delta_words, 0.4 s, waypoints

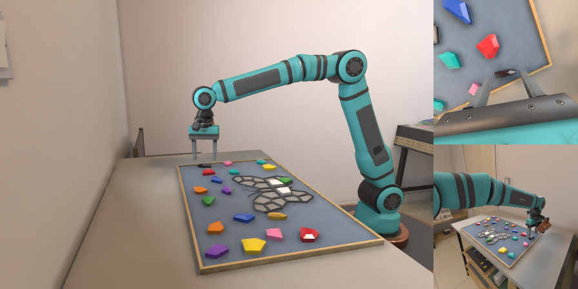R -47 303 955, 0 100 -1, -100 0 6, 64. Camera 355, 0 26 97, 100 0 0

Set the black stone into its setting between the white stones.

R down 26 near 1 tipaway 0
